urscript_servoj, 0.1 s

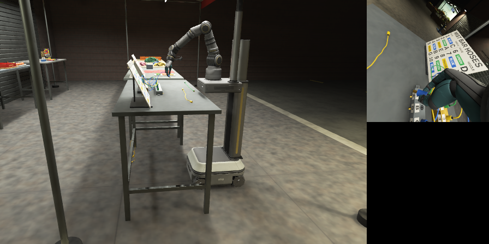R joints -33 16 -51 121 -120 -52 69, 439 1 978, 0 -6 -100, 58 81 -5, 3, tips 14 28 104, 13 49 106, 6 38 53. Torso joints 576. Base. Camera 621 1943 1203, -15 -94 -31, -99 15 2
servoj([-0.5811, 0.2718, -0.8898, 2.1045, -2.0947, -0.9085, 1.2115])
rq_move(247)
set_thumb([0.014, 0.028, 0.104])
set_index([0.013, 0.049, 0.106])
set_middle([0.006, 0.038, 0.053])
set_torso([0.576])
set_base([0.000, 0.000, 0.0000])

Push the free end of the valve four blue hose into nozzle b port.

servoj([-0.6285, 0.2217, -0.8403, 2.1470, -1.9230, -0.5798, 0.9871])
rq_move(255)
set_thumb([0.016, 0.046, 0.098])
set_index([0.016, 0.031, 0.098])
set_middle([0.006, 0.038, 0.054])
